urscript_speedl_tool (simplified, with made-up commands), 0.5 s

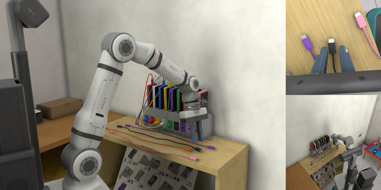R 209 476 1156, 13 96 -24, -87 -1 -50, 22. Camera 532, -1 24 97, 100 4 0

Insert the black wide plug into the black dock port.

speedl(in_tool([-0.006, -0.005, 0.017, 0.01, 0.00, 0.01]), a=5)
rq_move(204)
